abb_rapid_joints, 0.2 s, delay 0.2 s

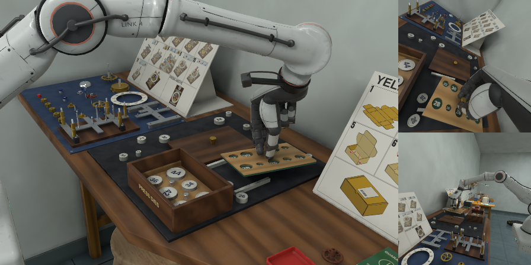R joints 16 47 59 6 89 -124, 743 -85 79, -1 -10 -99, 30 95 -10, 7, tips 22 51 176, 33 78 178, 9 82 178, -14 60 80, -31 59 73. Torso joints 469. Base. Camera 178 -754 555, 44 78 -45, 87 -49 1
MoveAbsJ [16.2,46.6,58.7,6.3,89.4,-124.0], vmax, fine, tool0;
g_MoveTo 7.2;
Set_thumb [21.5,51.3,176.0];
Set_index [33.4,78.1,178.0];
Set_middle [8.6,81.6,178.5];
Set_ring [-14.2,60.2,80.0];
Set_little [-31.0,59.0,72.7];
Set_torso [469.3];
Set_base [0.0,0.0,0.0];

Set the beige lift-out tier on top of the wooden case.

MoveAbsJ [17.8,32.2,79.3,15.2,75.2,-112.9], vmax, fine, tool0;
g_MoveTo 0.0;
Set_thumb [21.5,63.3,172.9];
Set_index [32.4,73.1,176.1];
Set_middle [8.5,74.7,175.3];
Set_ring [-14.4,60.8,79.8];
Set_little [-30.3,58.9,72.5];
Set_base [-0.2,-0.1,0.0];
